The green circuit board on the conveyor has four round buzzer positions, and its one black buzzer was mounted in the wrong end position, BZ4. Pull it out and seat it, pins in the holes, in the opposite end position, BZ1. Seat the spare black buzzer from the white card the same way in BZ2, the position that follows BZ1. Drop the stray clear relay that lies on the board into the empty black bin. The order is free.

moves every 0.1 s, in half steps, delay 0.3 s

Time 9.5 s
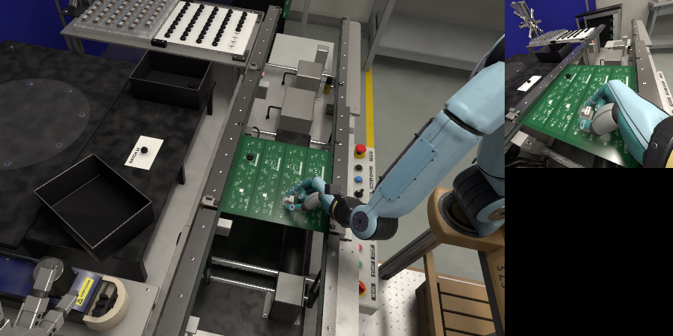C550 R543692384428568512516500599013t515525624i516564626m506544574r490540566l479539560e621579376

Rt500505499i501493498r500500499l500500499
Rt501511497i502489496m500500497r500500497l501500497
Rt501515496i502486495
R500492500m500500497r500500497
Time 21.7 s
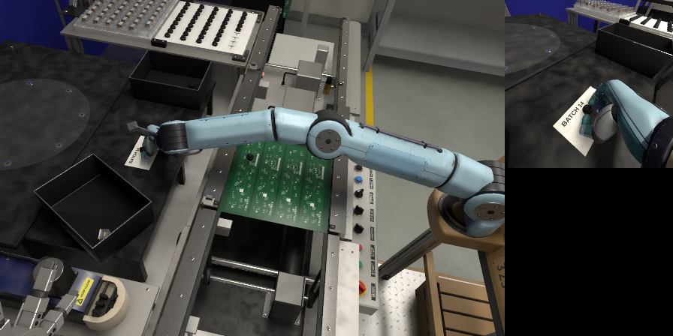C550 R437718441453588495489500599009t518529605i518563606m506544572r490540564l479539558e562658410

Rt501505498i501494498m500500497r500500497l500500498
Rt501506497i501493497l501500497
Rt500500501i500500501m500500502r500500501l500500501
Rt500503499i500498499m500500502r500500502l500500501
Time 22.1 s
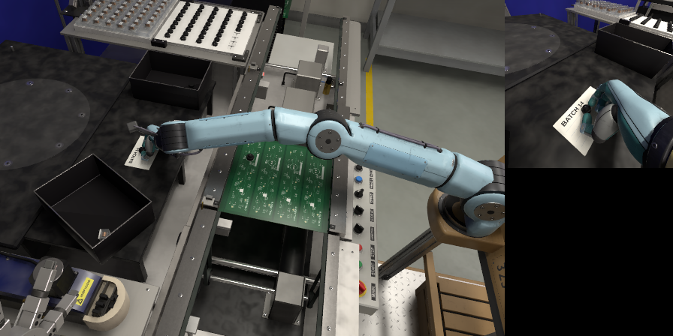C550 R437718441453588495489500599006t517531606i518562607m506544573r490540565l479539559e562658410

Rt500506498i501495498m500500499r499501499l500501499
Rt500507496i501493496r500500497
Rm500500497
R502492499t501508496i502492496m500500497r500500497l501501498
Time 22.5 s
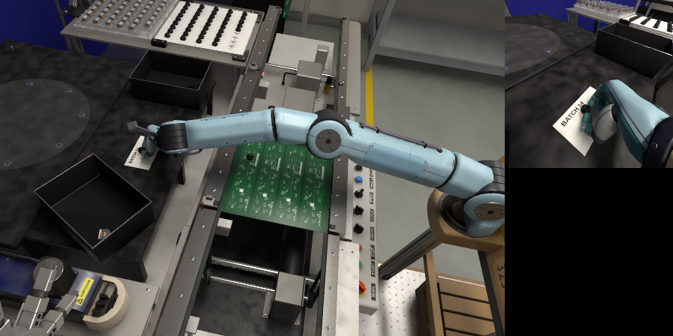C550 R437718441453588495489500599005t518532606i518562608m506543573r490540565l479539559e562658410

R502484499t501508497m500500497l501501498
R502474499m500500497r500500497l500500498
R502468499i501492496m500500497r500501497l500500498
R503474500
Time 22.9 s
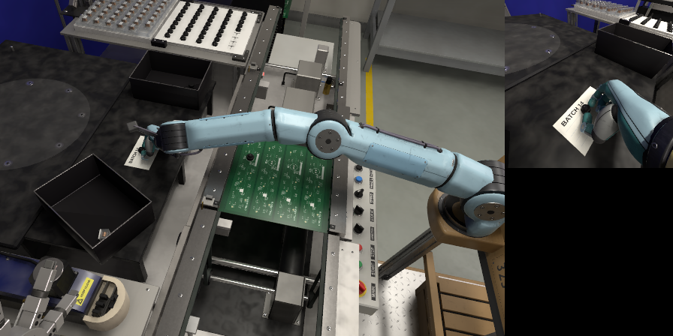C550 R437718441453588495489500599005t518532606i518562608m506544569r490541561l479541555e562658410

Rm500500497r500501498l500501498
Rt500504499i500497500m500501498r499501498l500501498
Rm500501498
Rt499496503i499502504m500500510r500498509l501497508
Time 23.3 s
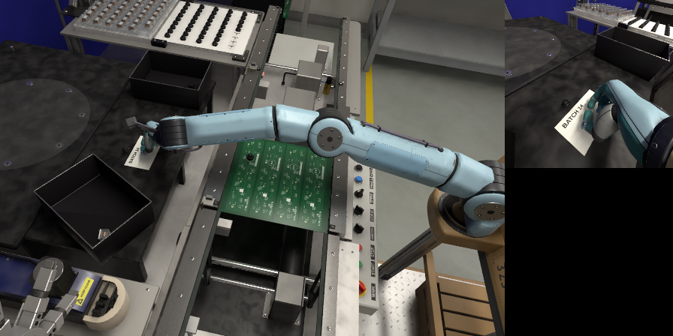C550 R437714441453588495489500599000t518538604i519555604m506544565r490541558l479541553e562656410

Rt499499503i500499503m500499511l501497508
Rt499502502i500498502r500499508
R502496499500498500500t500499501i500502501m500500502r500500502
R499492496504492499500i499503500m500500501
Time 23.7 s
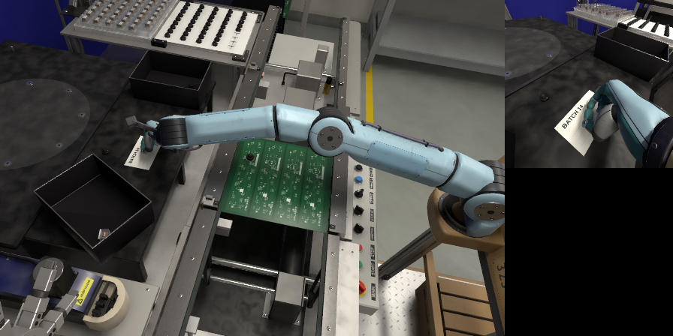C550 R438714441453588495489500599000t518539605i519555607m507543568r490540561l479539556e562656410

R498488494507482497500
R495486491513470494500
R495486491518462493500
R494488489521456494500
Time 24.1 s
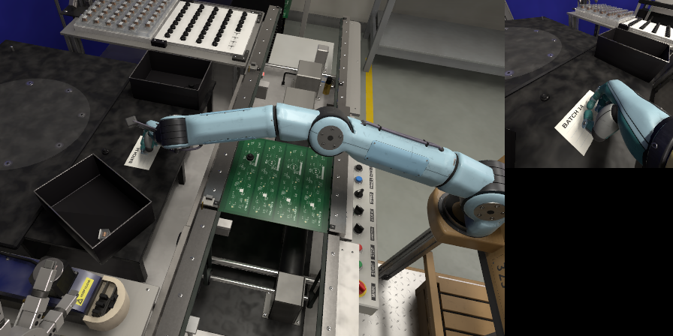C550 R437714441453588494487499599000t518538607i519556608m507543574r490540566l479539560e562655410

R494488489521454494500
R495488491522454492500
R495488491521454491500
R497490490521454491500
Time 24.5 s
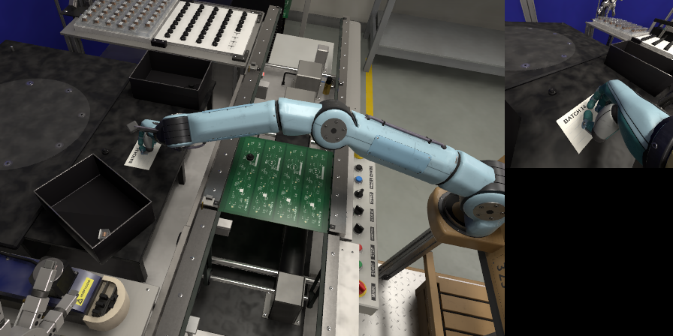C550 R436712439458591494464490593000t518537607i518556608m507543575r490540566l479539560e564651413

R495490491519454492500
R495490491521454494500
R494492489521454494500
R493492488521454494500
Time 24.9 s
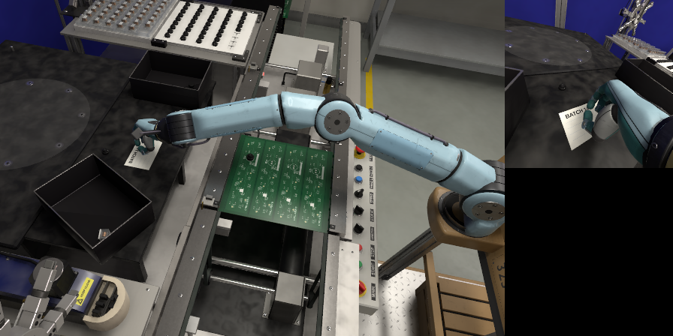C550 R436711438465593495442483580000t518537607i518556608m507543575r490540566l479539560e566648417

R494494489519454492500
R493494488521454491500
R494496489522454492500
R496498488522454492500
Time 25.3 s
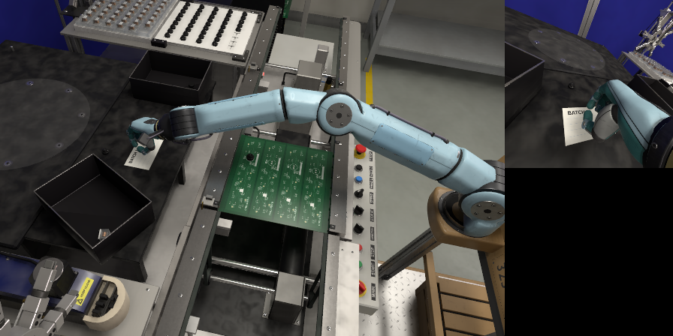C550 R435710437469595497426478563000t518537607i518556608m507543575r490540566l479539560e567648420

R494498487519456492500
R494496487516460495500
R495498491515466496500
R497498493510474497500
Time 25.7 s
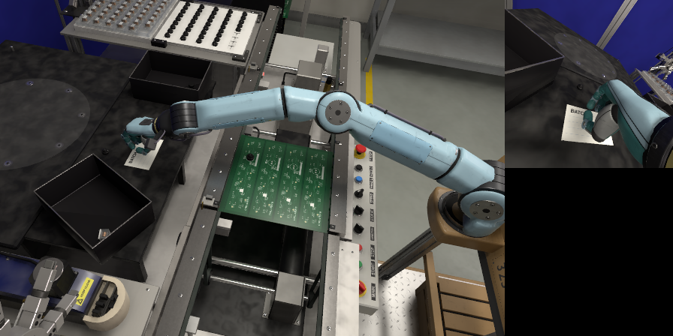C550 R434710435474597501412476540000t518537607i518556608m507543575r490540566l479539560e567651423

R498498494507482497500
hold
hold
hold
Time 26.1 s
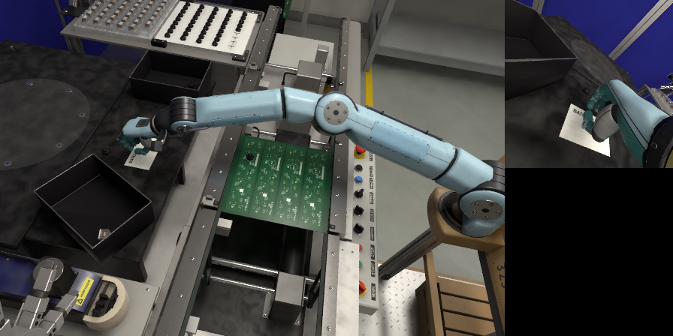C550 R433710434477597504405476522000t518537607i518556608m507543575r490540566l479539560e567655425

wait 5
R502496496
hold
hold
hold
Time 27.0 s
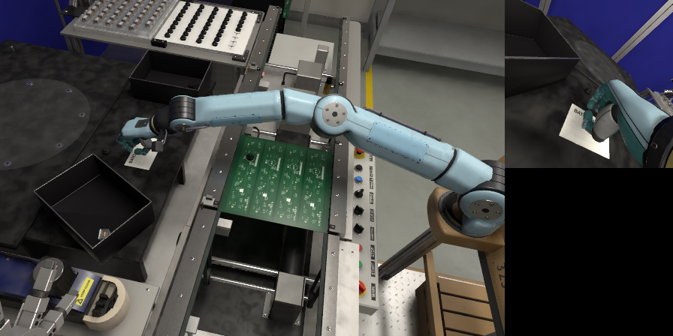C550 R433710434477597504405477519000t518537607i518556608m507543575r490540566l479539560e566657425

hold
Rt505502501i500505502m499500502
Rt521510503i498529511m499502520r500500511l500500502
Rt539524498i505564506m497536548r497514540l499502520
Rt543538486i513577487m497589539r492560553l489529543
Rt531540477i515556478m500606505r488601522l475572531
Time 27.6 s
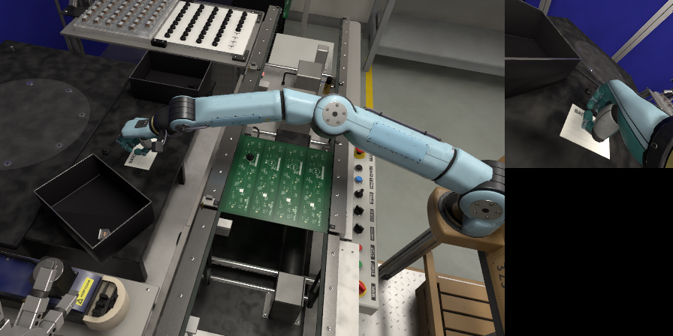C550 R433710433477597504405477519000t519537607i518557608m506543575r490540566l479539560e566657425

Rt511532478i511527478m502576479r490589492l473579504
Rt502515489i506509490l482553483
Rt499506497i503505494m501508490r499513488l495517486
Rt500501500m501505494r499507492l498507491
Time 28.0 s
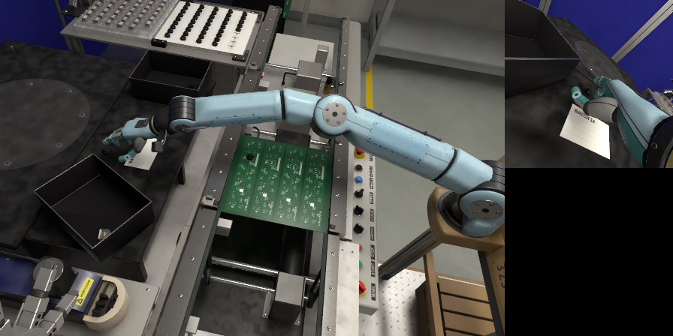C550 R433710433477597504404477519047t570577594i530640601m504639616r480617618l462586606e566657425

hold
Rm500504494r500504495
Rr500502498
R500500497498500501500i500498502m500499501r501497504l501497504
